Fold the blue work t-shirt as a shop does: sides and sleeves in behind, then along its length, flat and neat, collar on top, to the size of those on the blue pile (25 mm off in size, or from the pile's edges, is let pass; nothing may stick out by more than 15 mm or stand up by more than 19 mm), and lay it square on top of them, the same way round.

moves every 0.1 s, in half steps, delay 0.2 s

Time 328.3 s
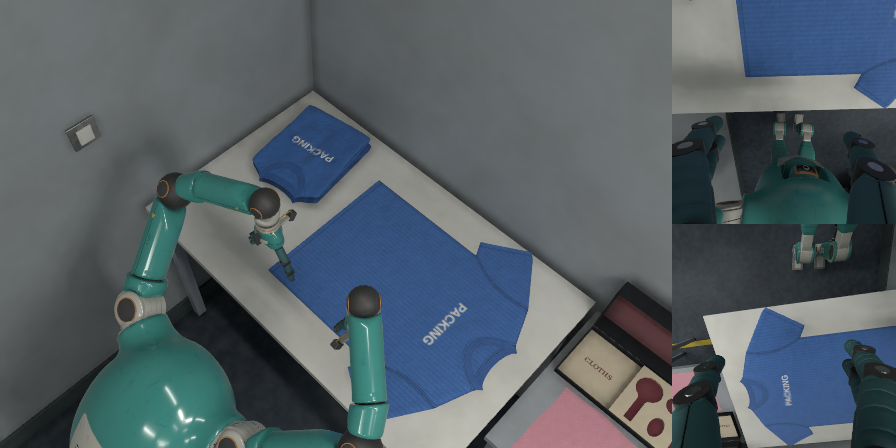C556 R513870412500600500435500576126t500425646i512574647m488574647e512848346 L458871475500600500565500424126t500575645i512426647m488426647e397841505

hold
R500494500 L500494500e507504504
R498482500e497480497 L498482500e516508510
R498466500e493466496 L498468498e523500509
R498452498500500498500e492458498 L498454498e516482501
R498444498e493456503 L498444500e506462493
R498448500e493454503 L498448500502500498500e498454491
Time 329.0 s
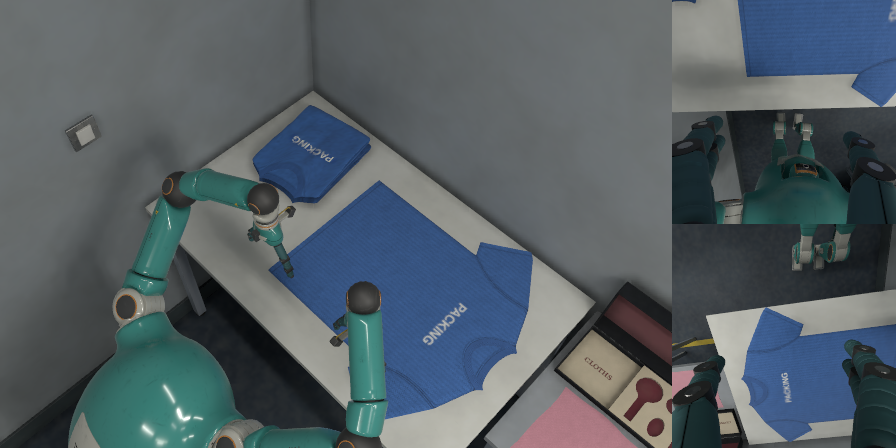C556 R512864412500600501435500576126t500425646i512574647m488574647e511844346 L457865474500600500565500424126t500575645i512426647m488426647e400842506

R500456500500500500500e494456501 L500454498e496456491
R500462500e495460497 L500462500500500500500e497460493
R500460500e496462499 L502462500e497460493
R502462500e496462499 L502462500e497460495
R502466500e496462499 L502466500e497464497
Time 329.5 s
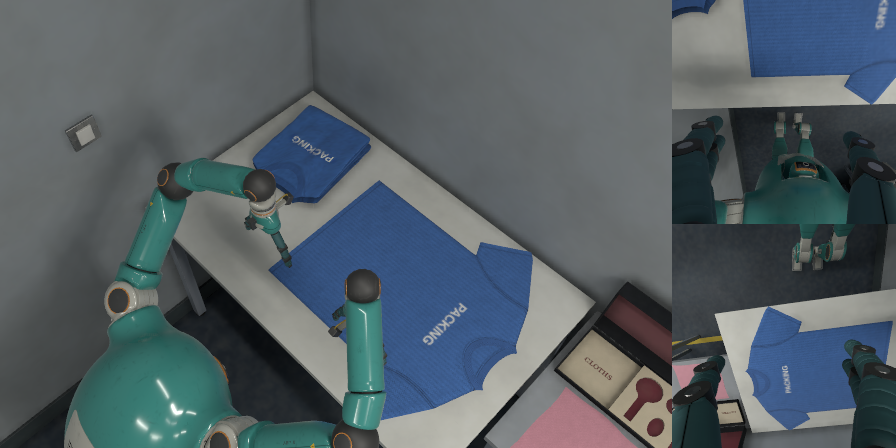C556 R512852411501600501435500576126t500425646i512574647m488574647e509831346 L457852474501600501565500424126t500575645i512426647m488426647e400830504

R502478502e497464495 L502478502e496468499
R503494503500500502500e500482498 L503494503498500502500e498484502
R503504503
L502504502
hold
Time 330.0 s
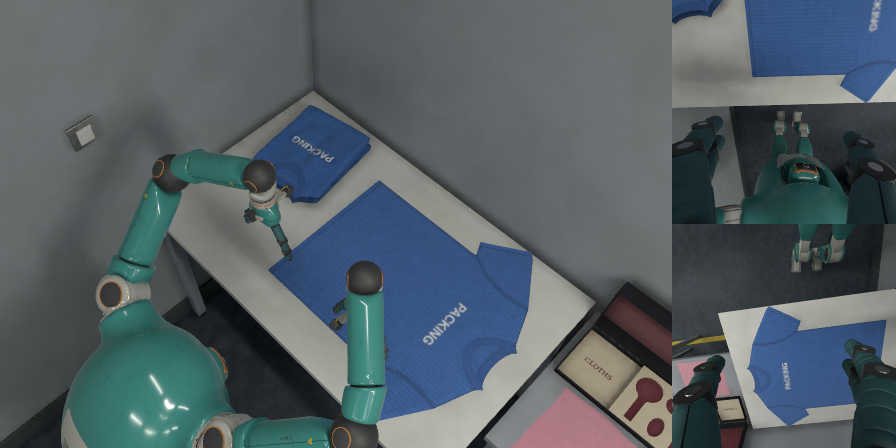C556 R513845412499600500435499576126t500425646i512574647m488574647e508822346 L458846475500600500565500424126t500575645i512426647m488426647e399821504

hold
hold
B502497501
B507491503
B512484506
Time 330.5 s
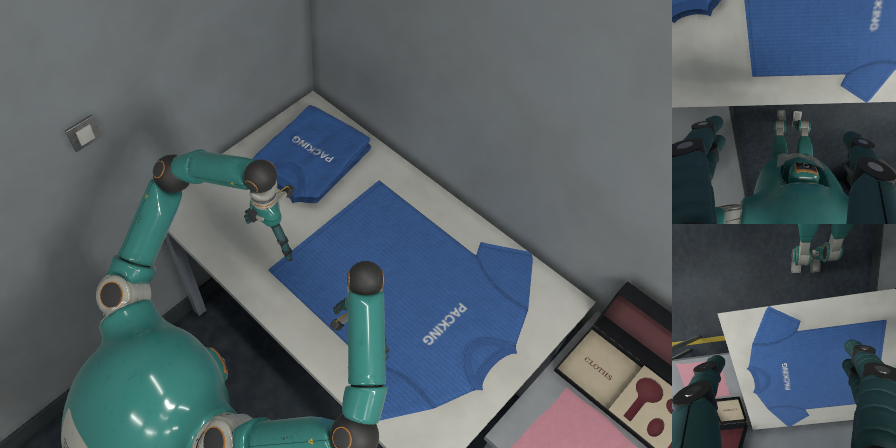C556 R513845412500600500435499576126t500425646i512574647m488574647e508823346 L458846475500600500565500424126t500575645i512426647m488426647e399822504

B517478509
B520473510
B523470511
B525468512
B525467513
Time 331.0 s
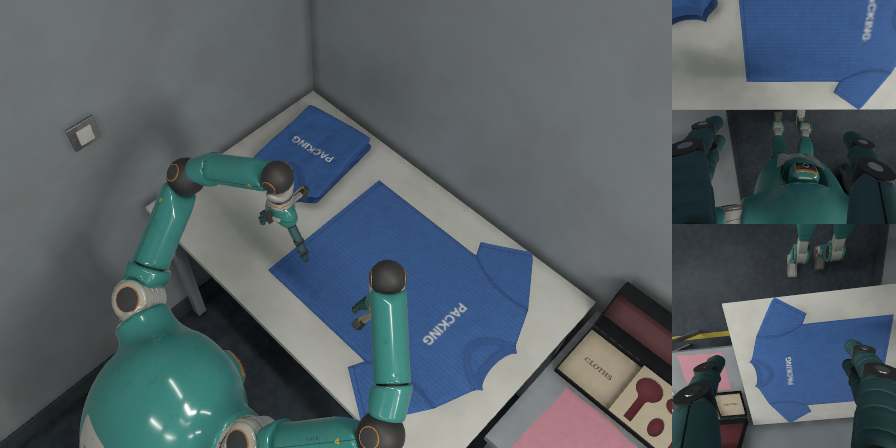C556 R526845412500600500433499574126t500425646i512574647m488574647e521823347 L469846474500600500567500426126t500575645i512426647m488426647e407822501

B524468513
B522471512
B520474510
B516479508
B511485506
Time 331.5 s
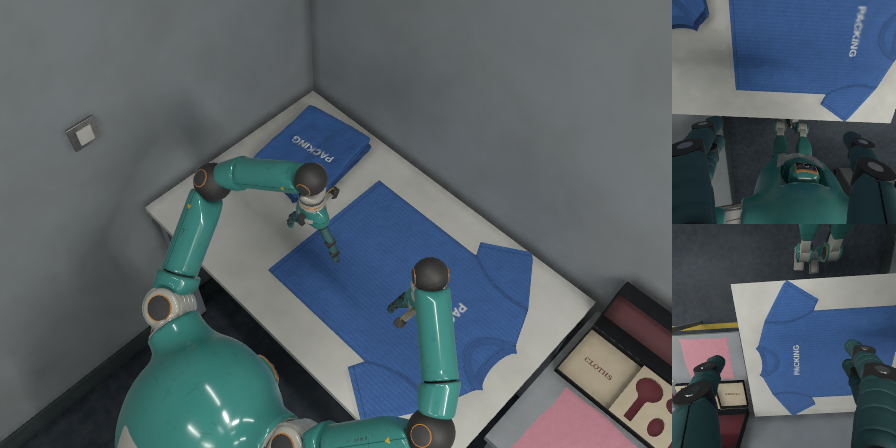C556 R546845414499600500429499571126t500425646i512574647m488574647e544823348 L486846473500600500571500429126t500575645i512426647m488426647e424822498

B506492503
hold
hold
hold
hold
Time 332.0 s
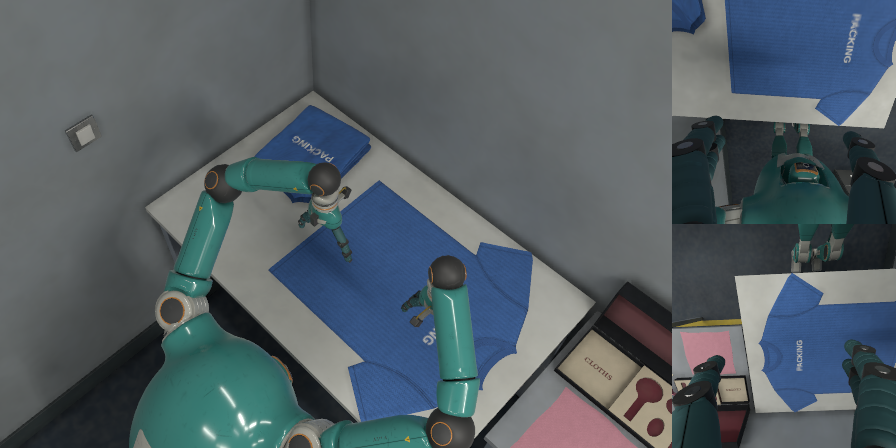C556 R552845415499600500428499570126t500425646i512574647m488574647e554823349 L492846473500600500572500430126t500575645i512426647m488426647e430822496

hold
R502504500500496500500 L499504506500496500500
R502506500500490500500 L494510511500490500500e483494502
R504510501500484500500 L490516518500484500500e472492504
R506516499500480500500 L487520524500480500500e471500510
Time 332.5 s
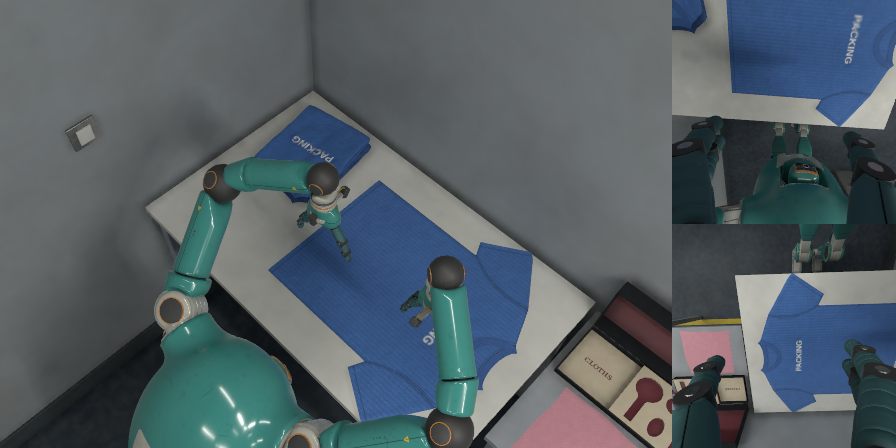C556 R552846415500600501427499568126t500425646i512574647m488574647e554823349 L491846473500600500573500432126t500575645i512426647m488426647e430822497

R510520500500474500500 L485524530500474500500
R510520502500472500500 L485528533500470500500
R510522502500470500500 L482530535500470500500
R510522500500470500500 L482530535500470500500
R510522500500470500500 L482530535500470500500
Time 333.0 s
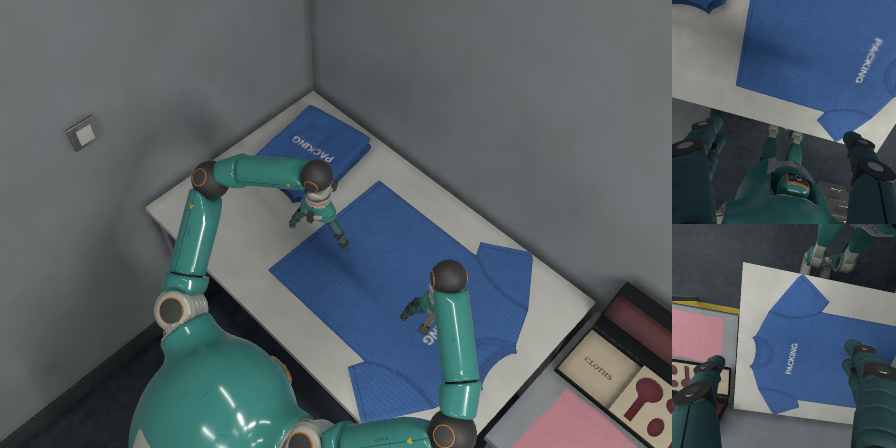C556 R555851415500600500413499550126t500425646i512574647m488574647e555825349 L487853481500600500587500451126t500575645i512426647m488426647e422823500

R508520502500470500500 L482528535500472500500
R508520502500470500500 L482528535500472500500
R510522500500472500500 L482530535500470500500
R510522500500472500500e503506495 L484530535500470500500
R510520500500470500500e501504494 L484530535500470500500
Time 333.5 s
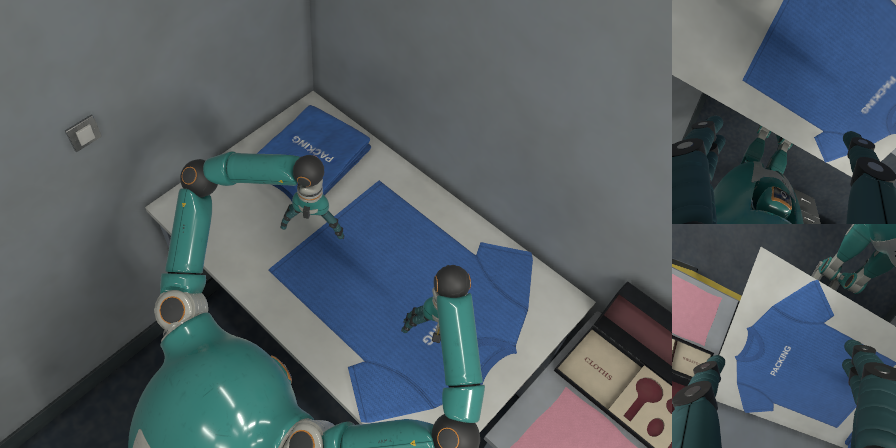C556 R557856416500600500403499523126t500425646i512574647m488574647e557829348 L482861491500600500597500477126t500575645i512426647m488426647e414827504

R510522500500470500500 L482530535500470500500
R510522502500470500500 L483530533502470500500
R510520502500470500500 L483528533502472500500e474506505
R510522500500472500500 L482530535500472500500
R508522500500472500500 L482530535500470500500
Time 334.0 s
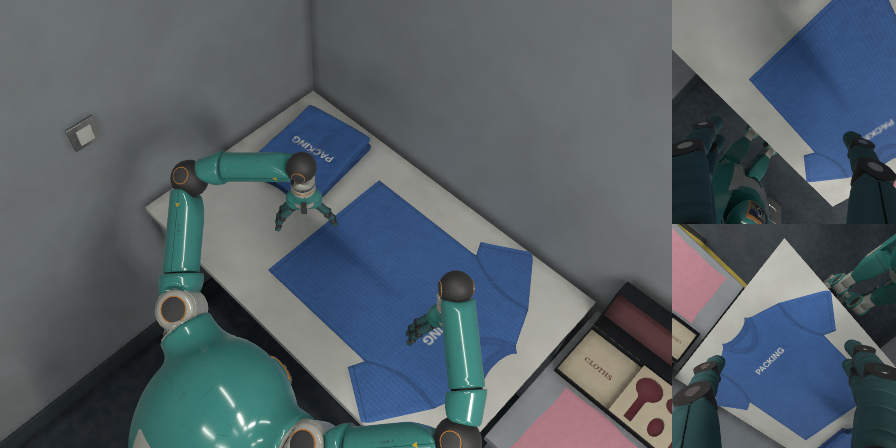C556 R560862416499600500400499494126t500425646i512574647m488574647e559832347 L477870500500600500600500506126t500575645i512426647m488426647e407831507

R510522502500470498500 L482530535500470500500
R510520502500474498500 L485526532500474500500
R506516499500478500500 L488522526500478500500
R506512499500482500500 L491516521500482500500
R504508501500488500500 L493512513500488500500
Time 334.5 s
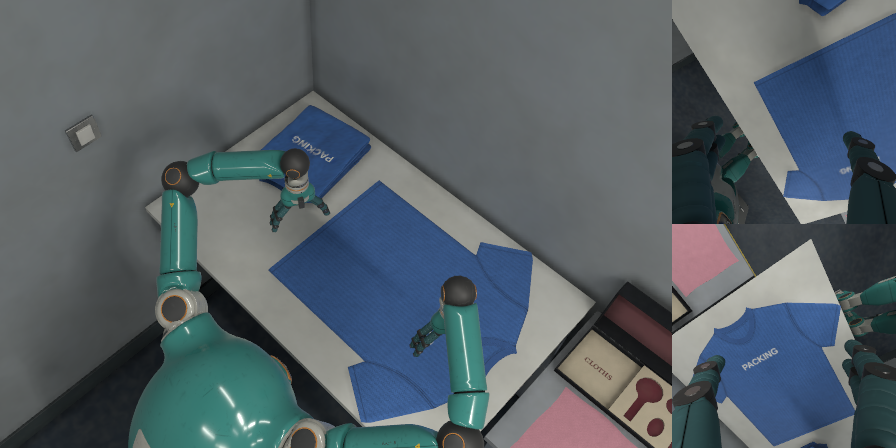C556 R562868416500600500405500470126t500425646i512574647m488574647e560835346 L473877509500600500595500530126t500575645i512426647m488426647e400835509

R502504500 L496506507
hold
R500500500500500500500
hold
R500502500t500504500i500496500m500496500 L500502500t500496500i500504500m500504500
R502508500500498500500t500512500i500488500m500488500 L500506500500498500500t500488500i500512500m500512500
R504516499500496500500 L499514504500496500500t500488500i500512500m500512500
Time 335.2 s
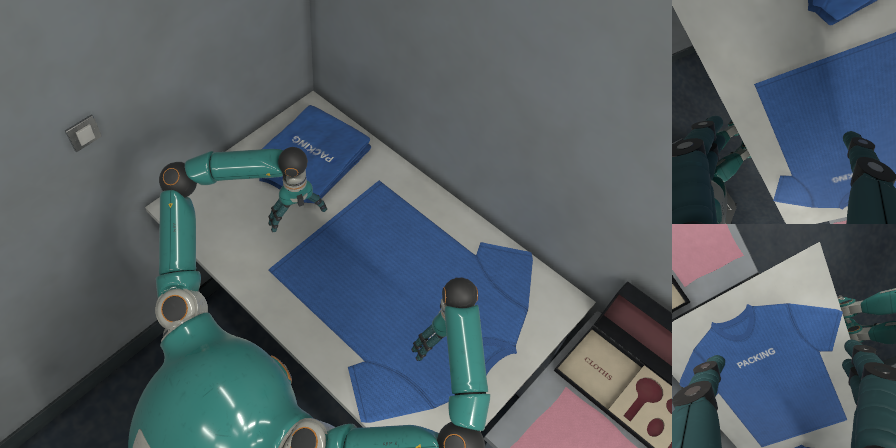C556 R563870416500600500408500461126t500425646i512574647m488574647e561836346 L471880512500600500592500539126t500575645i512426647m488426647e399836509

R506528499500494500500t500510499i500490499m500490499 L497524505500494500500t500490500i500511500m500511500
R507536497500494500500t500507499i500489499m500489499 L496530507500492500500t500493500i500511500m500511500
R509544498500492500500t500506500i500489500m500489500 L495536511500492500500t500494500i500511500m500511500
R511550498500490500500t500506500i500488500m500488500e503510488 L495542511500492500500t500495500i500511500m500511500
R513554499500490500500t500506500i500487500m500487500 L497544512500490500500t500494500i500511500m500511500
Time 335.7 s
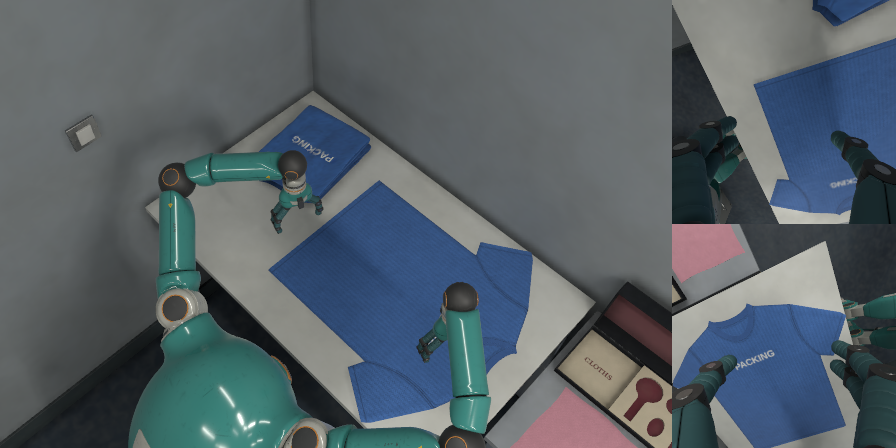C556 R564876416500600500409500457100t500440645i512558647m488558647e562838345 L471884513500600500590500543101t500560646i512442647m488442647e398838510

R513552499500490500500t500508500i500488500m500488500 L495544513500490500500t500493500i500511500m500511500
R513552499500490500500t500508500i500488500m500488500 L495544511500490500500t500492500i500511500m500511500e493508503
R511552498500490500500t500509500i500488500m500488500 L495544511500490500500t500491500i500512500m500512500
R511552496500490500500t500509500i500495500m500495500 L495544511502490500500t500491500i500510500m500510500
R511554498500490500500t500509500i500495500m500495500 L495546513500490500500t500491500i500505500m500505500
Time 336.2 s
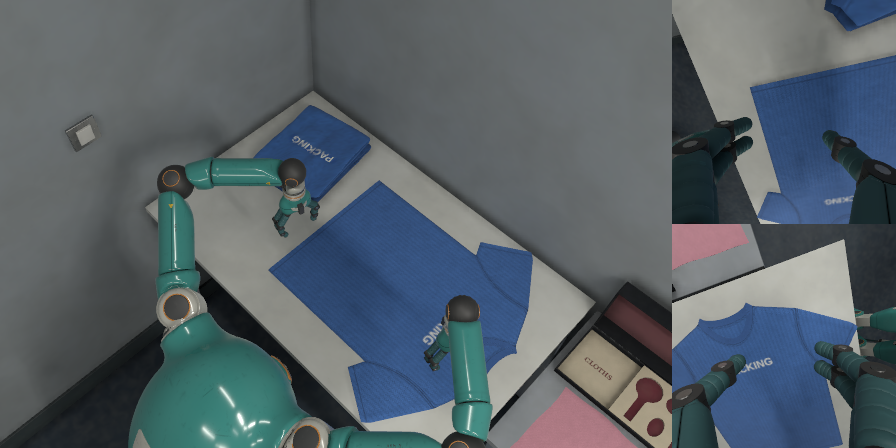C556 R568890416500600500414500449072t500450646i512540647m488540647e563842342 L470897516500600500586500551075t500551646i512459647m488459647e396841511

R513552499500492500500t500510500i500497500m500497500 L497544514500490500500t500491500i500504500m500504500
R513552499500492500500t500502500 L497544512500490500500t500489500
R511552498502490500500t500512498i500489498m500489498 L496544509500492500500t500493499i500508499m500508499
R511552498502490500500t500505500i500499500m500499500 L495544511500490498500t500497500i500501500m500501500
R511552498500490500500t500505500 L495544513500490498500t500498500i500499500m500499500
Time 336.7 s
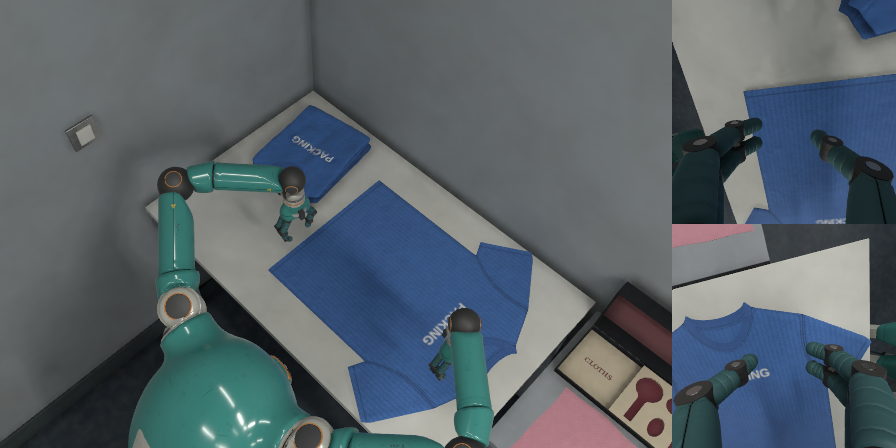C556 R571905415500600500419500442052t500463646i512532647m488532647e564847341 L468909519500600500581500559051t500537646i512469647m488469647e395845513

R511554498500490500500t500500501 L495544513500490500500
R513554499500490500500e503510505 L495544511500490500500
R513550499500490500500 L497542512502490500500e502508502
R511544498500492498500 L495538511502492500500e506502501
R509540498500492498500 L498532508500492500500e502508502
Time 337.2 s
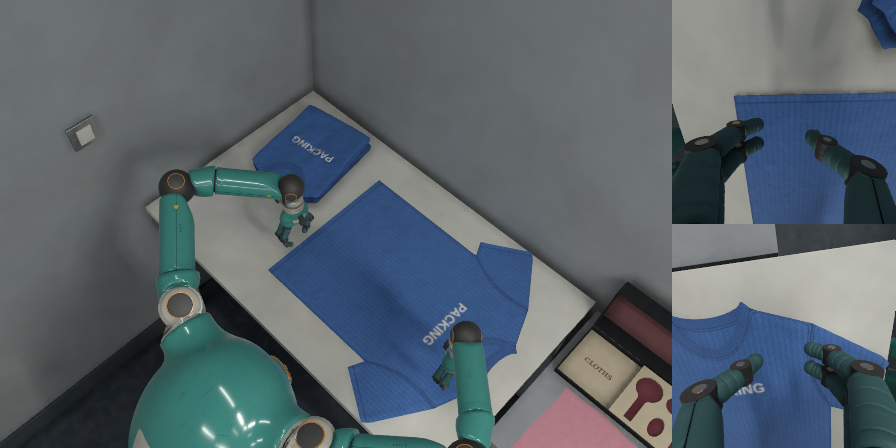C556 R574920415499600500425499434044t500468646i512530647m488530647e566852342 L467921523500600500575500566045t500532646i512470647m488470647e394850514

R506532499500494500500 L499526506e503510503
R504522501500496500500 L497518505500496500500
hold
R500502498
L500500500
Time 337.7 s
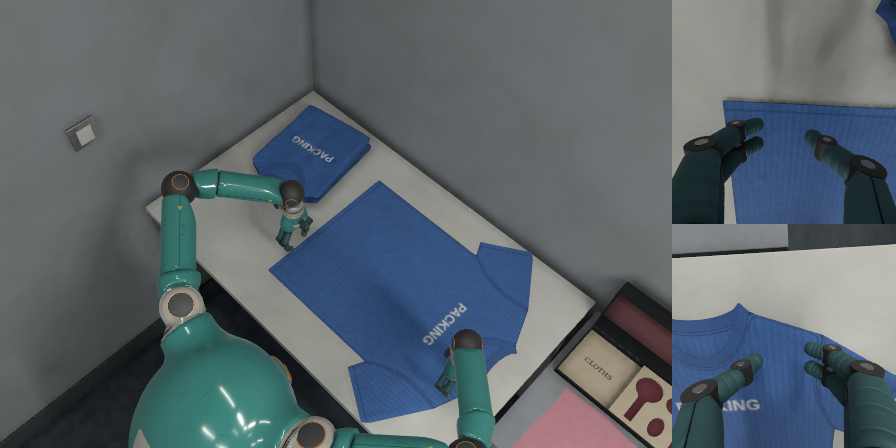C556 R576929415500600500429500430045t500468646i512530647m488530647e566855343 L466929525500600500571500570045t500532646i512470647m488470647e395851514

R500500500
hold
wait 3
R500500502
hold
hold
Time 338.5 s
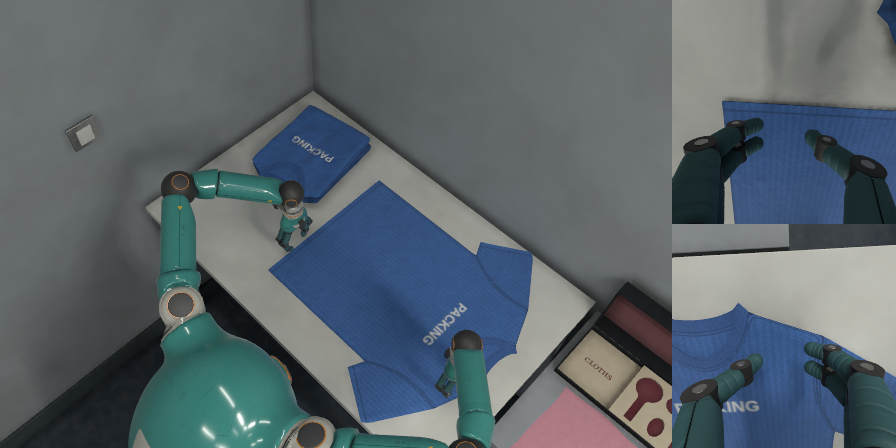C556 R576930415500600500429500429045t500468646i512530647m488530647e566855343 L466930525500600500570500571045t500532646i512470647m488470647e395851514

hold
R500504500 L500504500
R500510500 L502510500
R500516502 L502518500
R502522502 L503522503
R502526502 L503526503
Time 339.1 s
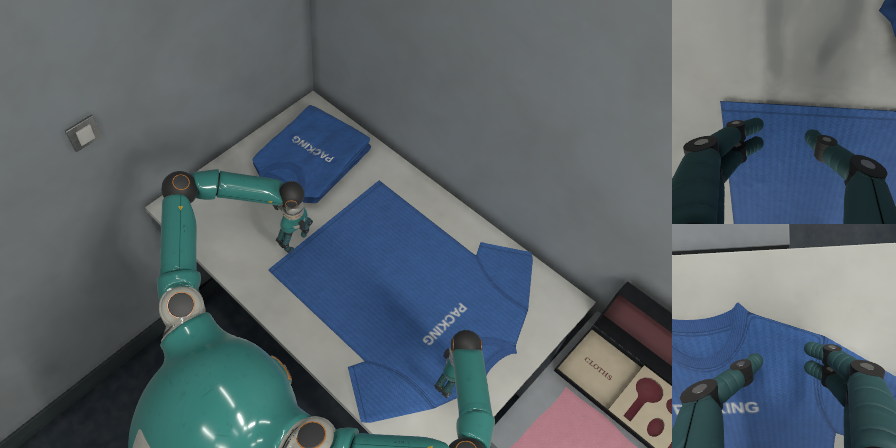C556 R576931415500600500429500429045t500468646i512530647m488530647e567855343 L466931525500600500570500571045t500532646i512470647m488470647e396852514

R502528502 L504530501
R502530502 L503530503
R502532502 L503530503
R501528504 L504528501
R500522502 L504524501
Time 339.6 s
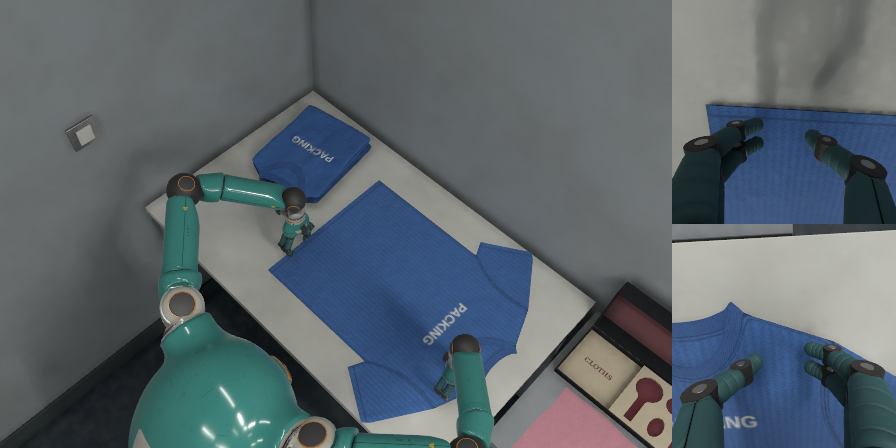C556 R577939416500600500429500429045t500468646i512530647m488530647e567858345 L467939526500600500570500571045t500532646i512470647m488470647e398855515

R500516502 L502518500
R502512502 L500510502
L500504502
R500502500
hold
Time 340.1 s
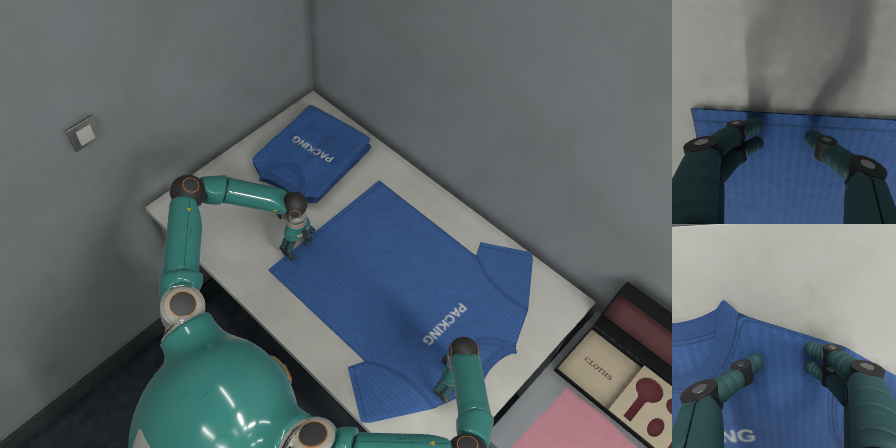C556 R577944417500600500429500429045t500468646i512530647m488530647e568861347 L468944526500600500570500571045t500532646i512470647m488470647e400857516

hold
R500502500 L500502500
R500504500 L500504500
R500506500 L500506500
R500506500 L500508500
R500506500 L500508500
R500508500 L502506500
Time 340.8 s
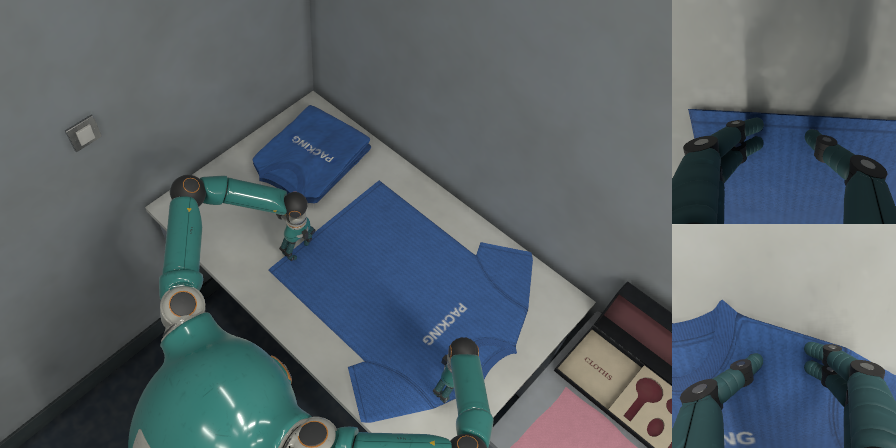C556 R577944417500600500429500429045t500468646i512530647m488530647e568861347 L468944526500600500570500571045t500532646i512470647m488470647e400858516

L502506500
L500508500
L500508500
R500506500
hold
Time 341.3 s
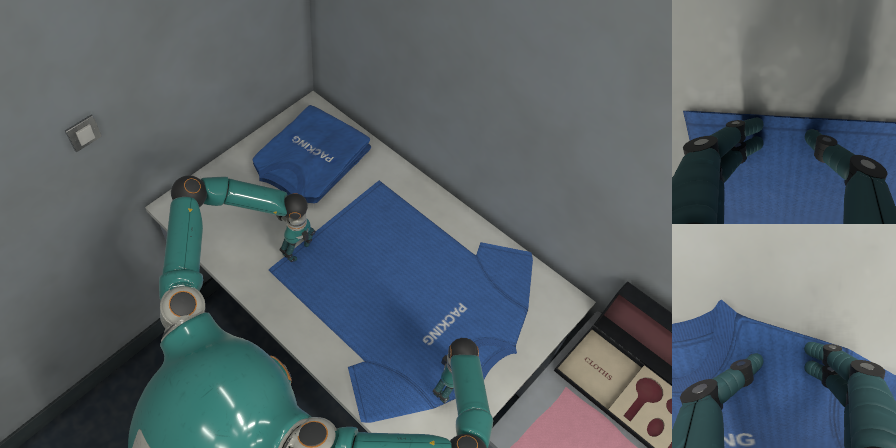C556 R577945417500600500429500429045t500468646i512530647m488530646e568862347 L468946526500600500570500571045t500532646i512470647m488470647e400859516

Lt500500499
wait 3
Rt500504500i500496500m500497501 Lt500497500i500504500m500504500
Rt500505500i500495500m500496500 Lt500496500i500505500m500505500
Rt500505500m500495500
R500506500t500505500i500495500m500495500 L502506500t500496500i500505500m500505500
Rt500505500i500495500m500495500 L502506500500502498500t500496500i500505500m500505500
Rt500506500i500495500m500495500 Lt500496500m500505500
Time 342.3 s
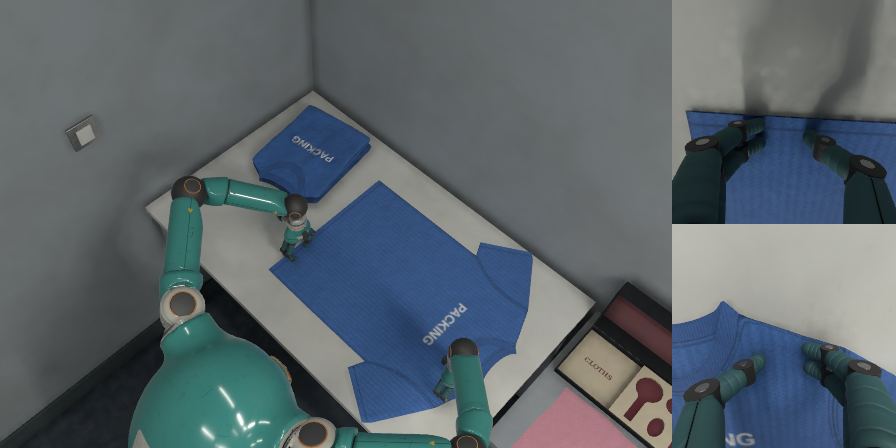C556 R577945417500600500429500429039t500471646i512527647m488528646e568862347 L468946526499600500570500571040t500529645i512472646m488473647e401859516

Rt500506500i500495500m500495500 Lt500496500i500504500m500505500
Rt500506500i500495500m500496500 Lt500496500i500504500m500505500
Rt500506499i500495500m500496500 Lt500496500i500504500m500505500
Rt500506499i500495500m500496500 Lt500496500i500504500m500505500
Rt500506499i500495500m500496500 Lt500496500i500504500m500505500
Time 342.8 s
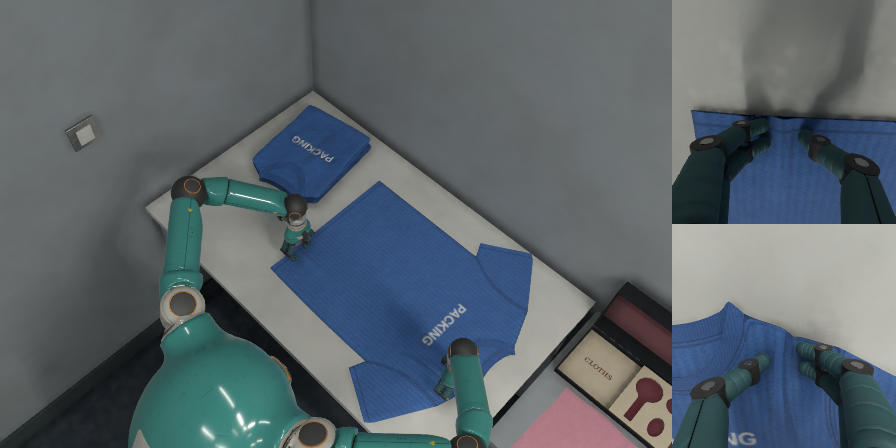C556 R577945417500600501429501429027t500477646i512521647m488522646e568862347 L468946526500600500571500570029t500523645i512476646m488478646e400859516

Rt500505500i500495500m500496500 Lt500496500m500505500
R500506498500500502500t500505500i500495500m500496500 Lt500496500i500504500m500505500
R500508498t500505500i500495500m500496500 Lt500496500
Rt500505500i500494500m500496501 Lt500496500i500503501m500504500
R500506498t500501500i500494500m500496501 Lt500496500i500503501m500504500
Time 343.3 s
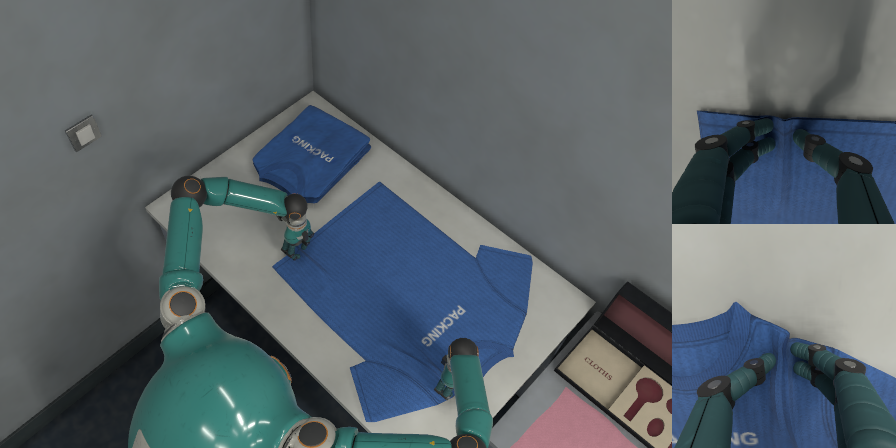C556 R577945417500600501429500429016t500483646i512515647m488517646e568862347 L468946526500600500571500570019t500518645i512481646m488484646e400859516

Ri500494500m500495500 Lt500495500i500503501m500504500
R500508498i500493500m500494500 Lt500495500i500504500m500505500
Ri500493499m500494499 Lt500495500i500504500
Ri500493500m500494500 Lt500495500i500504500m500505500
R502506500i500493500m500494500 Lt500494500i500504501m500505500
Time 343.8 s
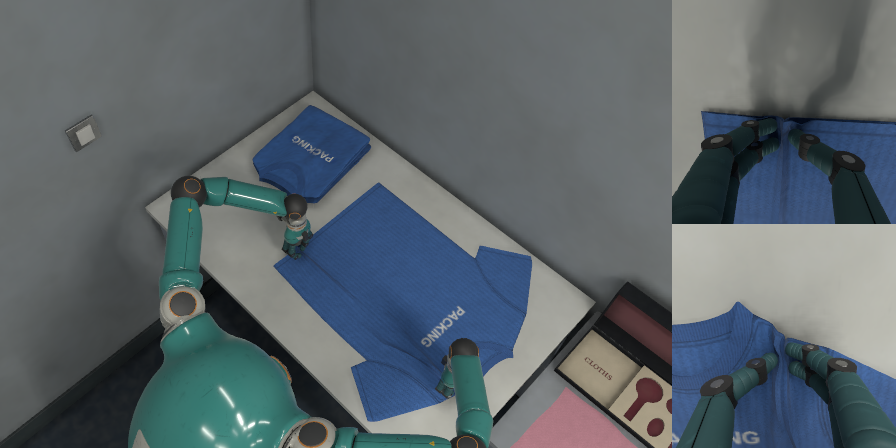C556 R577945417500600501429500429009t500484646i512509647m488512647e568862347 L468946525500600500571500570009t500513646i512485646m488488647e400859516

Ri500494499m500495500 Lt500494500i500504501m500505500
Ri500499499m500494500 L500508502t500493499i500505500m500506500
Rt500506498i500494497m500495498 L500508502t500498499i500506500m500504500
Rt500518492i500485492m500487493 Li500506500m500502499
Rt500528485i500476487m500479488 L500508502i500507499
